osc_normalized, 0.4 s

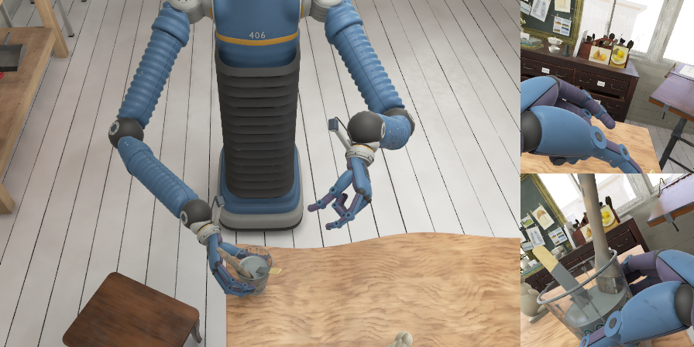R 999 -7 945, 36 91 -21, 93 -33 13, 82, tips 14 -7 144, 22 92 142, 6 89 142, -10 86 138. L 980 142 1161, 49 -72 -49, -87 -47 -17, 31, tips 16 -9 144, 15 -74 142, 6 -35 79, -9 -32 70. Camera 1579 9 2014, -65 0 -76, 1 100 -1

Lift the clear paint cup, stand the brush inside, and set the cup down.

[0.000, -0.002, -0.006, 0.000, 0.000, 0.000, -0.15, 0.000, 0.000, 0.000, 0.000, 0.000, 0.000, 0.000, 0.000, 0.000, 0.000, 0.000, 0.000, 0.000, -0.001, 0.000, 0.000, 0.000, 0.000, 0.48, 0.000, 0.000, 0.000, 0.000, 0.000, 0.000, 0.000, 0.000, 0.000, 0.000, 0.000, 0.000]
